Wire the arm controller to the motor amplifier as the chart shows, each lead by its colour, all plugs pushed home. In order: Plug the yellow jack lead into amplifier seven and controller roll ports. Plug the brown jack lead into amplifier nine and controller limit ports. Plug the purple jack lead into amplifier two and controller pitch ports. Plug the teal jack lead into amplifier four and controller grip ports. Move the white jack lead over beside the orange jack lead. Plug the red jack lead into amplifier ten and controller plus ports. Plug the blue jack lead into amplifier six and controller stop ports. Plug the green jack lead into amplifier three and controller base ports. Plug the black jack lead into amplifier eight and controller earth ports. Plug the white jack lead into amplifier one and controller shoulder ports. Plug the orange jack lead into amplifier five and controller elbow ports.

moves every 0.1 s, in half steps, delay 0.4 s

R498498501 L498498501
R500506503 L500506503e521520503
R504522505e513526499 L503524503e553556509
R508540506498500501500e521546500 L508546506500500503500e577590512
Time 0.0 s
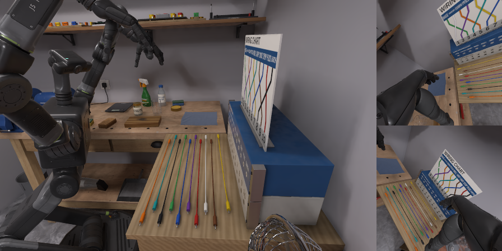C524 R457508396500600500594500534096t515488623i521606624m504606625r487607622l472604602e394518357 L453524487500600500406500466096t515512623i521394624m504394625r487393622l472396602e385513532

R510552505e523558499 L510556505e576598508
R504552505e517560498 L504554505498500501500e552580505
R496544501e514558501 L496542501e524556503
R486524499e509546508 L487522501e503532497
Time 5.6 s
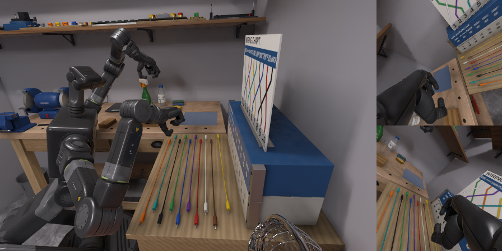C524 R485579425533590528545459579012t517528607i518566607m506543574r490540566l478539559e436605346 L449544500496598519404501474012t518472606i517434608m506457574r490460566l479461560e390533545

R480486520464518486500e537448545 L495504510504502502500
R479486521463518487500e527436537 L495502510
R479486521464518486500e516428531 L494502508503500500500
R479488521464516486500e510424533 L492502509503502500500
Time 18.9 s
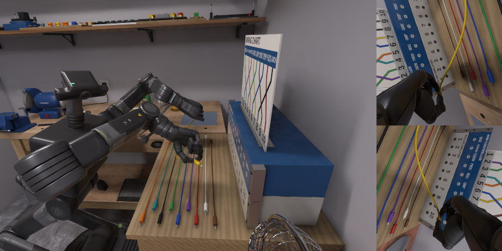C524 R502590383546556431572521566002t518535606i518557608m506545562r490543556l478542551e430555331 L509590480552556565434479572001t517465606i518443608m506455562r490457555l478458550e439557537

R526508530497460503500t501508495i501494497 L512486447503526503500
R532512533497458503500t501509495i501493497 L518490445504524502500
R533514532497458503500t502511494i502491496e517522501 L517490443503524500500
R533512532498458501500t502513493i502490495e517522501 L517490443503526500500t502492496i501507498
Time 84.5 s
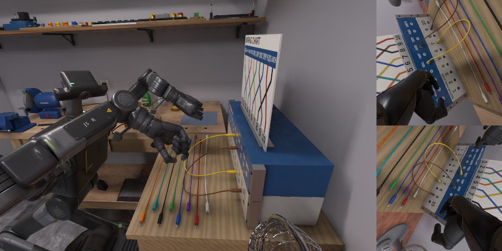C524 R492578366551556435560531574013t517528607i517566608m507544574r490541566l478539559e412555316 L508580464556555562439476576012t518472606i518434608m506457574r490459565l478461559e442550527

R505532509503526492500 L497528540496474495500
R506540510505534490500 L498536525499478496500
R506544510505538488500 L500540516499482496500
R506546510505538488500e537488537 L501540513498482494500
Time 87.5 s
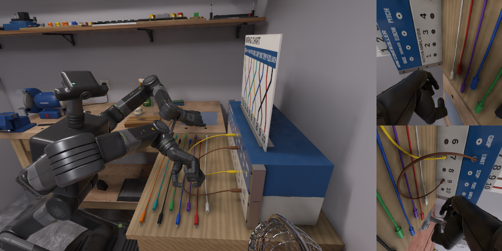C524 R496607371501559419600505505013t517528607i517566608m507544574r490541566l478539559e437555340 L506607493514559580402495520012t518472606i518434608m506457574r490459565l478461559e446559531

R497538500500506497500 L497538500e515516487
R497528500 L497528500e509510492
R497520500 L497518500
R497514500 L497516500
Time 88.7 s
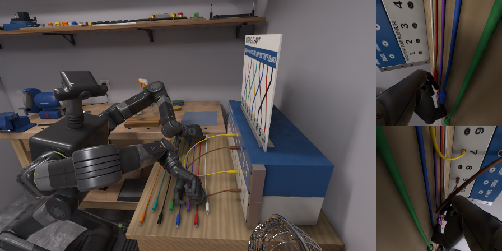C524 R496626370495559419600499494013t517528607i517566608m507544574r490541566l478539559e445564345 L505626493507559581400501508012t516472606i517433608m506457574r490459565l478461559e453567525

Ri500499500 Li500501500
R497502500t501505500i501495500 Lt501495500i500505500
R497500500
Ri501495500
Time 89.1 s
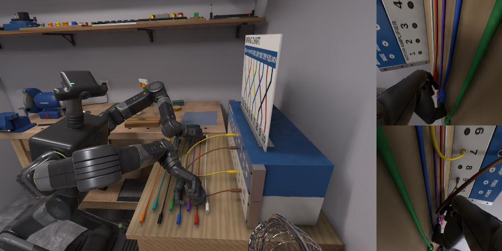C524 R496626370496559419600499494012t517528607i517566608m507544574r490541566l478539559e445564345 L505626493507559581400501508012t516472606i517434608m506457574r490459565l478461559e453567525

Ri501494500 Li501505500
Rt501502500 Li501505500
Ri501494500 Lt501499500
Rt501503500i501494499 Lt501498500i501506499
Ri501494499 Lt501497500
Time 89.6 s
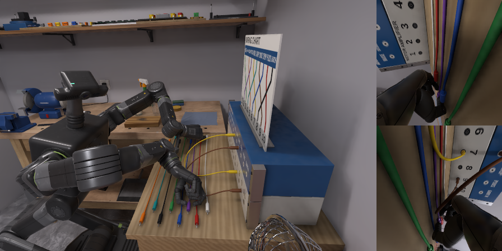C524 R496626371496559419600499494007t517531607i518563608m507544574r490541566l478539559e445564345 L506626493507559580400501508007t517468606i518436608m506457574r490459565l478461559e453567525

Rt500503500i501494499 Li501506499
Rt500504497i501493496 Lt501497500i501505500
Rt502513492i503486491m500500497r500500497l501500498 Lt501497498i501505497
Rt503520487i505480485 Lt502489494i503512493m500500497r500500498l501500498
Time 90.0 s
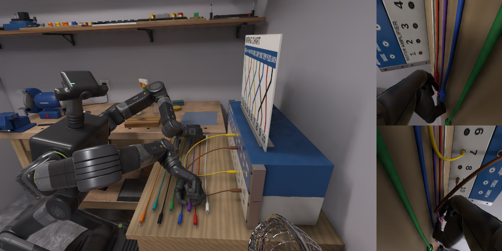C524 R496625371496559419600499494003t517533607i518559609m507544574r490541566l478539559e445564345 L505626493507559580400501508004t517467606i518439608m506457574r490459565l478461559e453567525

Rt503521487i505479485m500500497l501501497 Lt503482488i504518487r500500497
Rm500500497r500500497 Li503519487m500500497l501500497
Rm500500497l501501498 Lt502481489i501520487m500500497r500500497
Rm500500497r500500497l500500498 Lt503481488m500500497r500500497l500500498
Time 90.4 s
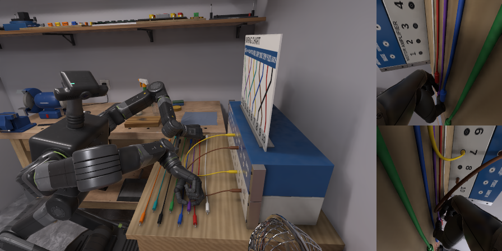C524 R496625370496559419600499494001t517535606i518557608m507544573r490541565l478539559e445564345 L505625493507559580400501508001t517465606i518442608m506457574r490459565l478461559e453567525

Rm500500497r500500497l500500498 Li504520487m500500497l500500498
Lm500500497r500500497l500499498
Rt503521486m500500497r500501497l500501498
Lm500500497r500499497l500499498
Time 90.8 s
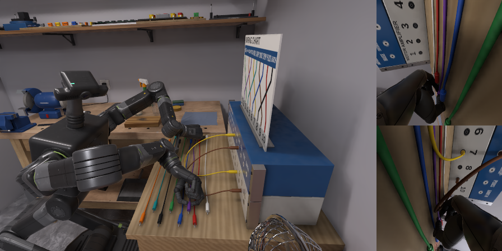C524 R496625371496559419600499494000t517535607i518557609m507544569r490541562l479540556e445564345 L505626493507559580400501508000t517464606i519442608m507456570r490459562l479461556e453567525

hold
Rm500501498r500501498l500501498
Lm500499498r499499499l500499499
hold
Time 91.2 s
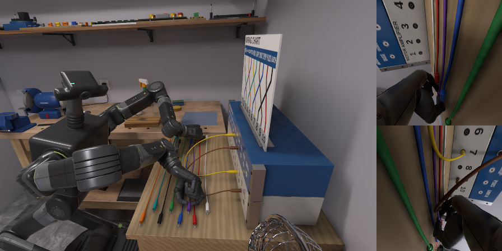C524 R496625371496559419600499494000t517535607i518557609m507544565r490541558l478541553e445564345 L505626493507559580400501508000t517464606i518442608m507456566r491459559l479460554e453567525

hold
R497494500 L496496501
R496486501t503519488i505480486r500501500 L494486500t503483489i504518488r500499499l500500499
R490466504500498503500i504480487 L489468499500502500500
R481450506500494503500t502515491i504484490 L482450497500506503500t502487492i503514491m500499499
R465438509500486506500t501511494i503488493m500501499r500501499l500500499 L465438496501514504500t501492495i502510494r500499499l500499499
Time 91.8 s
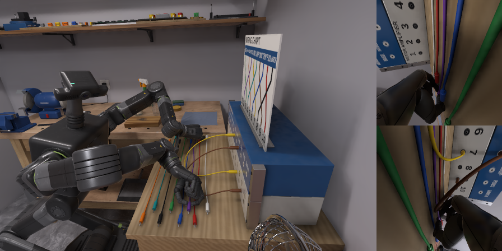C524 R496625371496559419600499494001t517535607i518557609m507545563r490542556l478542551e445564345 L505626493507559580400501508000t517464606i518442608m507455563r490458557l478458552e453567525

R450438512499478508500t500508495i502490494e461458476 L451436495502522509500t501494496i502508495e464464529
R438438514499470511500 L438436496503530513500e453466541
R434440515499466514500l501500501 L434438497505534515500t501492496i502509495l501500500e447468546
R446440523498464515500t501510495i502489494m500499501r500500501 L445440495506538513500t501493497i501508496
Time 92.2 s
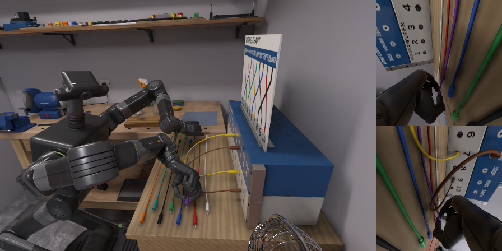C524 R494619371497559419600501497001t518535607i518557609m507545563r490543556l478542551e443561344 L503619492509559580401499511001t518464606i518442608m507455562r490457556l478458551e451565527

R465442533496462514500t501512494i502488493 L462440490505538512500t501491496i501509495m500500501
R490444546495462512500t502514493i503486492 L484444485505538512500t501492496i501508495
R506446553496462511500t501509495i501490494r499500499 L500446482506538510500t501493497i501507496
R516446558496462511500t502508496i497492494 L509446479506538510500
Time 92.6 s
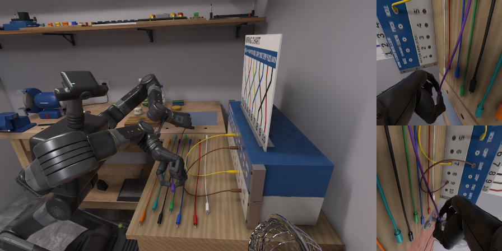C524 R483607374509558419598509518002t518534607i518556609m507546562r490544555l478542550e434553337 L492607492521558579406491532001t518465606i520443608m507454562r490457555l478457550e442558535

R516446558495462510500t502509496i500490494 L510444481508538509500t501492496i501508495
R519448558495462510500t502511495i500489493 L511450480507538508500t501490495i501510494r500500501l500501501
R522454555497462508500t502513493i501488492e500488516 L515458481507540508500t501489494i501511493e483502514
R527466553497466505500t503515492i501486491 L523474480505540506500t501487493i502513492e489508515
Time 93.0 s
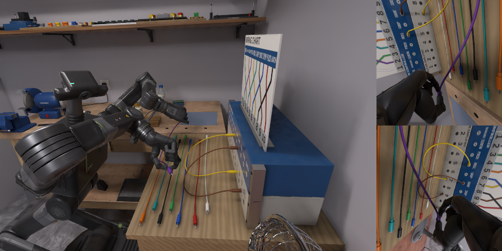C524 R482596384526557422589518542001t517535607i521556609m507545563r490543556l478542551e429549336 L490596488537557573418482555001t518465606i519443608m507454563r490456555l478458550e434556541

R532478549498468504500t503516491i502485490 L530488479504540505500t502485492i503514491
R538488547497472503500t503518489i504484489 L535502480501540502500i503515490
R541492547498472501500 L540506479503542500500t502484491i503516490
R541492547498472501500 L540508479503542500500
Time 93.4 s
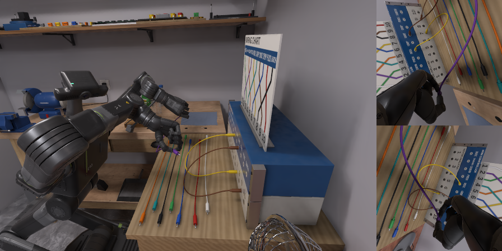C524 R486586396541557429574525563001t517534607i519556609m507545563r489543555l478542551e429546339 L493587484552557564437475574001t518465606i518443608m507454563r490457556l478458551e431556544

R539490545498472501500 L540508479503540500500
R538492544497474500500 L540508479501540502500
R539492545497472500500 L541510480501542502500e510522505
R539492545498472501500 L541510480503542500500
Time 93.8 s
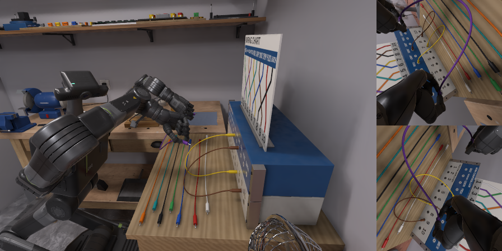C524 R495584406554556437559528576001t519534607i518556609m507545563r489543555l478542551e432547343 L502587479567556548461472588001t518465606i518443608m507454563r490457556l478458551e431560547

R541492544500474500500 L541512480502540499500
R538494541500476500500 L543524479502534499500
R537496537500478500500e518512524 L545540479501526502500
R532498531500484500500 L547562478501516502500t502486492i503514491r500500499
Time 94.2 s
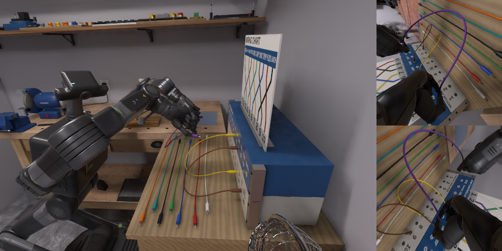C524 R504582416564556447544530585001t519534607i518556609m507545563r489543555l478542551e437549347 L511589475577557528487471595001t518465606i518443608m507454563r490457556l478458551e433565548

R529502525500488500500 L548580479t501490495i502510494m500500499l500499499e531524481
R523502520500490500500t501516490i503485490 L548584482500502497500t501492496i502509495
R517502514500492500500t501512494i502489494m500500499 L545574485
R509500508t501509495i502492495 L542558487t501490495i502510494l501500500
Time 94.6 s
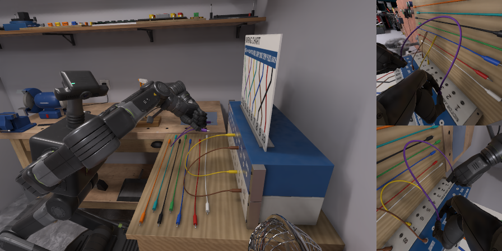C524 R512582425571556458530531590001t519534607i518556609m507545563r489543555l478542551e441552352 L520596470581557512507470595001t518465606i518443608m507454563r490457556l478458551e437570547

R504498502502498499500 L539540490t501488494i502512493m500500501
R500498500 L529524494t500493497i501508496
Rm500500501 L517514496i502508495
hold
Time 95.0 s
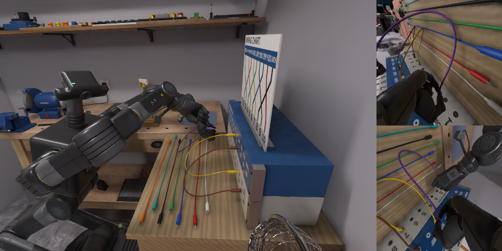C524 R517583429573556462524531592001t518534607i518556609m507545562r489543555l478542551e444554356 L530612467582557511509470595001t518465606i519443608m507454562r490457555l478458550e443575543

hold
hold
hold
hold
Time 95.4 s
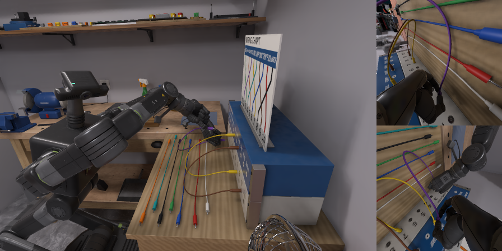C524 R517583430574556463524531592001t518534607i520556609m507545562r489543555l478542551e444554356 L536617466582556511509470595001t517465606i519443608m507454563r490457555l478458550e447578540

R497498497
R496498495
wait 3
L504498499
L509498498
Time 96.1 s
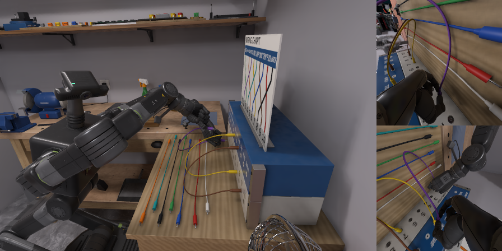C524 R517583429574556463523531592001t518534607i520556609m507545563r489543555l478542551e444554356 L536617466582556511509470595001t517465606i519443608m507454563r490457555l478458550e447578540

L511498498t502493497i501507496
L510498496
L507498496t501494497
L505498496
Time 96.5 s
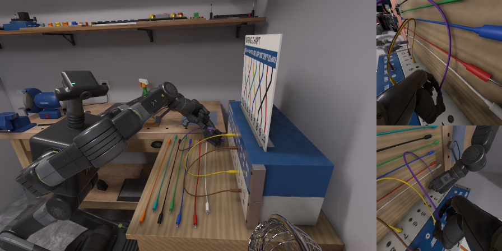C524 R517583429574556463524531592001t518534607i520556609m507545563r489543555l478542551e444554356 L537617467582556511509470595001t517465606i519443608m507454563r490457555l478458550e448578539

hold
hold
hold
L503498500
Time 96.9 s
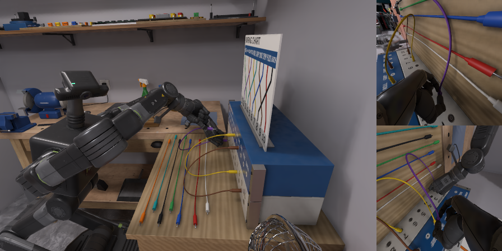C524 R517583429574556463524531592001t518534607i520556609m507545563r489543555l478542551e444554356 L539617466582556511509470595001t518465606i519443608m507454563r490457555l478458550e449579538

L504498499
L504496499
Lt501493497
Lt501491496i501509495
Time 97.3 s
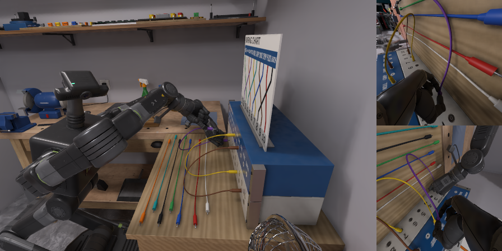C524 R517583429574556463524531592001t518534607i520556609m507545563r489543555l478542551e444554356 L539617466582556511509470595001t518465606i519443608m507454563r490457555l478458550e449579538

Lt501490495i501510494
Lt501488494i501511493
L504498499t502482490i503516489m500501500r500500501l500501501
L510498499t503479488i505519487
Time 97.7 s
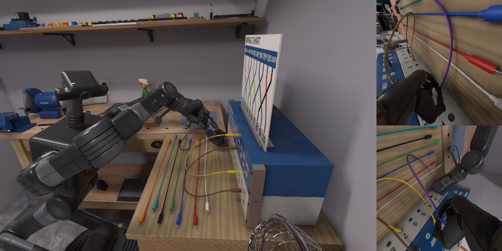C524 R517583429574556463524531592001t518534607i520556609m507545563r489543555l478542551e444554356 L540617466582556511509470595001t518465606i519443608m507454563r490457555l478458550e449579537

L511496498t503479487i505519486
L509496498
Li505520486
hold
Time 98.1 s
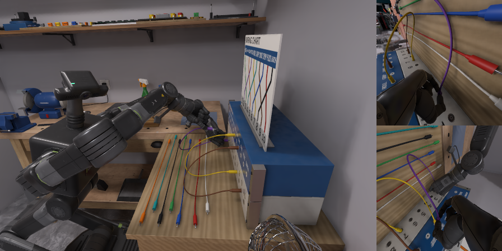C524 R517583429574556463524531592001t518534607i520556609m507545563r489543555l478542551e444555356 L540618466582557510509470595001t518465606i518443608m507455563r490457556l478458551e450579537

hold
L509496498
L511496498
L511496498
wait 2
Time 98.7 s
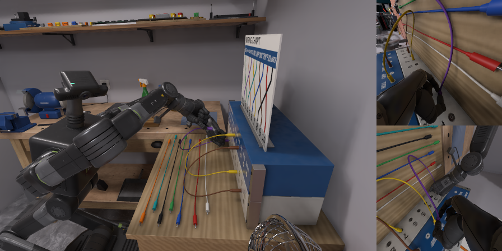C524 R517583429574556463524531592001t518534607i520556609m507545563r489543555l478542551e444555356 L541617466582557510509470595001t518465606i518443608m507455563r490457556l478459551e450579537

L511496501
L514496501
hold
hold
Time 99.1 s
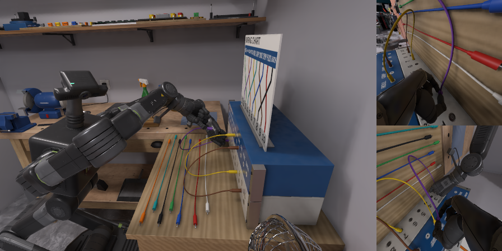C524 R517583429574556463524531592001t518534607i520556609m507545563r489543555l478542551e444555356 L542617466582557510509470595001t520465606i518443608m507455563r490457556l478459551e451580536

hold
L513496502
L514494501
L514496501
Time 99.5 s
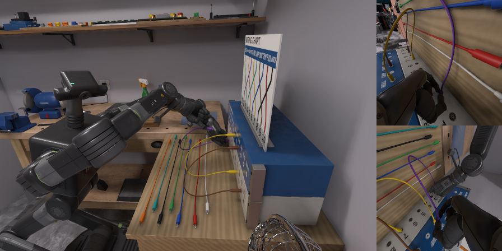C524 R517583429574556463524531592001t518534607i520556609m507545563r489543555l478542551e444555356 L542617466582557510509470595001t520465606i519443607m507455563r490457556l478459551e451580535

hold
Lt499479487
hold
hold
L510498502
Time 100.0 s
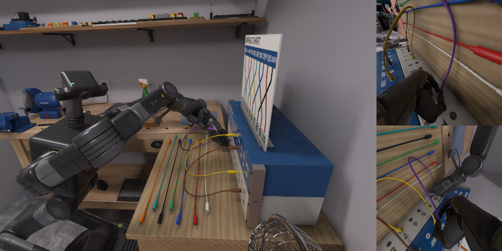C524 R517583429574556463524531592001t518534607i520556609m507545563r489543555l478542551e444555356 L543617466582557510509470595000t520465606i519443607m507455563r490457556l478459551e451580535

L511498501
hold
hold
L507496502
L501496502e500490497
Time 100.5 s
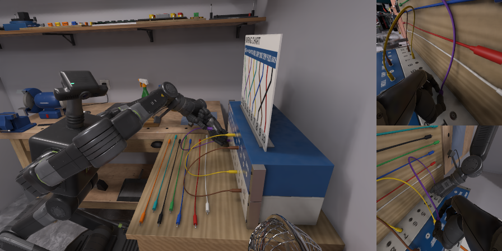C524 R517583429574556463524531592001t518534607i520556609m507545563r489543555l478542551e444555356 L543617466582557510509470595000t519465606i519443607m507455563r490457556l478459551e451580535

L496494501e495492504
L492494499e497494503
Rt502509495 L492494499
Lt501481487i504518487r499500499
R496496498 Lt501484490i503516490m500499499l500499499
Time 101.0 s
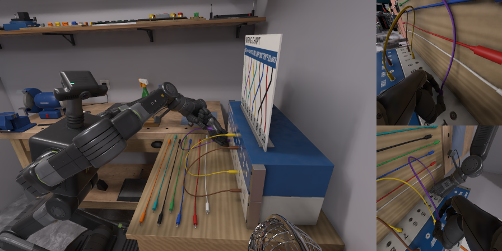C524 R517583429574556463524531592001t518534607i520556609m507545563r489543555l478542551e444555356 L543617466582557510509470595000t518465606i519443607m507455563r490457556l478459551e451579535

Lt502483488i504518487
Lt502481487i504519486
Lt503480486i504520484l501500500
L493496498t502489494i502511493
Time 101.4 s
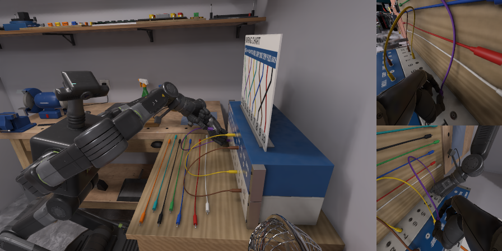C524 R517583429574556463524531592002t519534607i520556609m507545563r489543555l478542551e444554356 L543616466582556511509470595000t517464607i518443608m507455563r490457556l478459551e451578536

Lt501500500i501500500l500500501
L493494498t500501500i500499500l499500500
L493494498t500502500i500498500
L494494500t500503500i500497500
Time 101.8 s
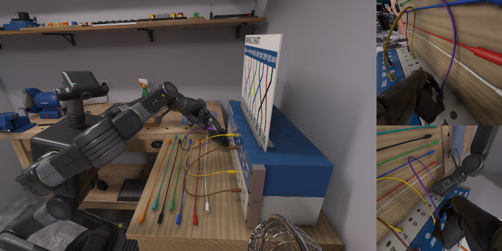C524 R517583429574556463524531592002t519534607i520556609m507545563r489543555l478542551e444554356 L543616466582556511509470595000t516464607i519443609m507454562r489457555l478458550e451578536

Lt500506500i499494500m500501503r500501502l501501502
L496496498t500507500i499492499m500501506r501504504l501501503
L493494498t501506500i499494499r500501505l501501504
L482484500t501503500m500500506r500501503l501502505
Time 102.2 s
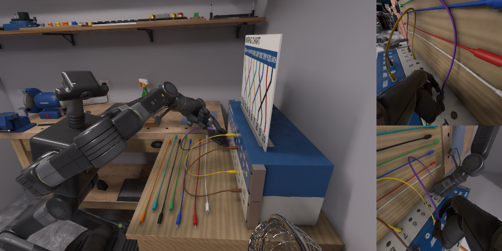C524 R517582429574556463524531592002t519534607i520556609m507545563r489543555l478542551e444554356 L542616466582556511509470595001t517464607i519442609m507454562r489457555l477458551e450578536

R497498500 L467470502m500500506r500499505l501501503
R498498504500498500500 L456454507503496500500m500501505
R504500510500494500500 L447440515503492500500m500501504l501500502
R507502515500492500500 L439430521504490499500r500500502
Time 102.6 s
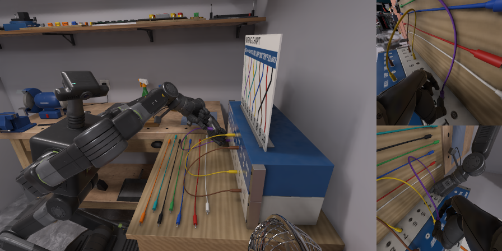C524 R517583429574556463523531592002t519534607i520556609m507545563r489543555l478542551e444555356 L542615466582556511509470595011t517471607i518434608m507455567r490460559l477459553e450578536

R510502521500490500500 L434422525507486499500e459456525
R510502523500490500500 L434420528507484499500l500500501
R511502522500490500500 L436420530506480500500r500501501
R510504521500490500500 L438432530503476500500l500500501
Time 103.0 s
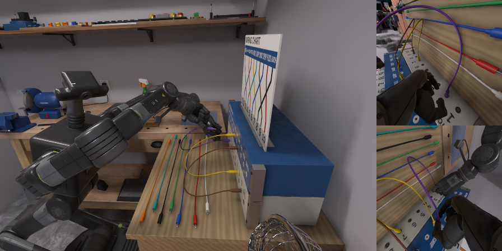C524 R518583430574556464522531593002t519534607i520556609m507545563r489543555l478542551e445555357 L534608468582556513506469595012t517472607i518434608m507456573r490459564l478460557e446574540

R510502518500490500500 L444444527500472500500
R507500515502492499500 L450456525499466498500l501501501
R506500513502492499500 L454464524497462500500e477470501
R506502513500492500500 L454468524496462498500
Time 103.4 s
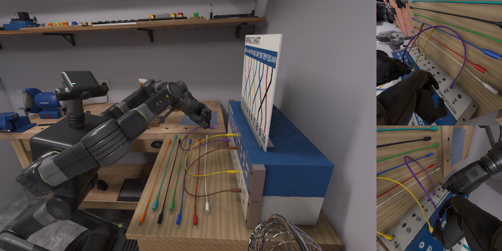C524 R520584435576556468516531594002t519534607i520556609m507545563r489543555l478542551e447557360 L521593474580555524496465594012t517472607i518434608m507457574r490459565l478460559e437566545

R507502515500492500500 L456470525494462500500
R513504512500494500500 L462472523494466500500
R521510509500496500500 L470476518497472500500
R531516502 L479484510500482500500
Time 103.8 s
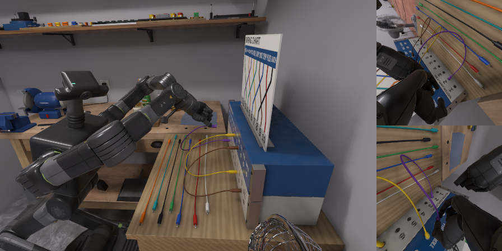C524 R523585439578556473510531595002t519534607i520556609m507545563r489543555l478542551e448559362 L511583480573555540475466591012t517472607i518434608m507457574r490460566l479461560e432561547

R538522498e511518519 L489492502500490500500
R539520496e509516516 L494496500
R527514495
R513508497
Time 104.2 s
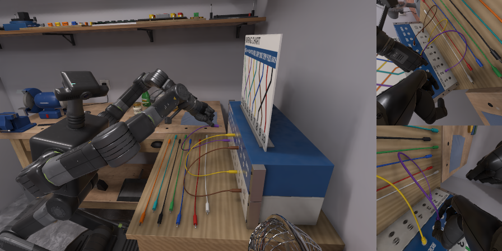C524 R526586442579557476506531595002t519534607i520556609m507545563r489543555l478542551e450561365 L503578486563556554455470584012t517472607i518434608m507457574r490460566l479461560e429557547

R503500497
hold
hold
hold
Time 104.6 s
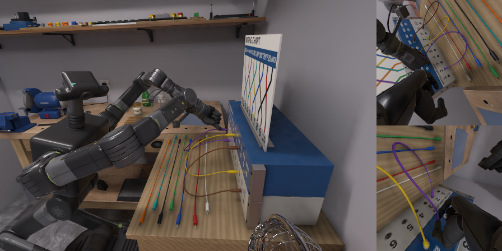C524 R533590442579557477506531595002t519534607i520556609m507545563r489543555l478542551e452564368 L502578486560556557451470582012t517472607i518434608m507457574r490460566l479461560e428556546

R506498498
R512496495i500493496
R513496497t501509496
R511498498
R509498498i501494497
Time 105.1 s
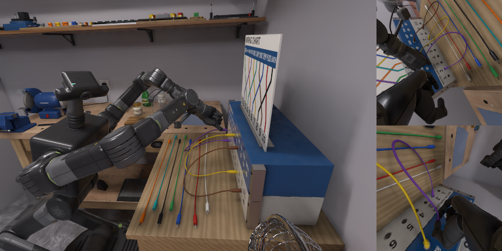C524 R534591442579557477506531595002t519534607i520556609m507545563r489543555l478542551e452565368 L502578486560556557451470582012t517472607i518434608m507457574r490460566l479461560e428556546

R506496498t501508496
R502496496
hold
hold
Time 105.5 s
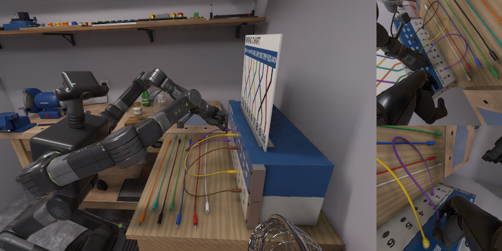C524 R537591442579557477506531595002t519534607i518556609m507545563r489543555l478542551e453566370 L502578486560556557451470582012t517472607i518434608m507457574r490460566l479461560e428556546

Rt498504498i501495497r501500500
Rt498504499i501494497
Rt498500502i500499501m499499511r500497511l501497509
Rt499501502
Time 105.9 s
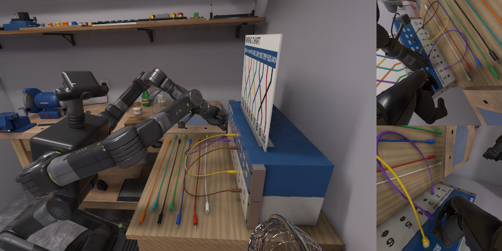C524 R538591442579557477506531595000t520540604i519552607m507545563r489543555l478542551e453566371 L502578486560556557451470582012t517472607i518434608m507457574r490460566l479461560e428556546

Rt499502502
Rt499500500i500498499r500500502
Rt500501499i501496498m500500499r500500498l500500499
Ri501497498m500500498l500500498
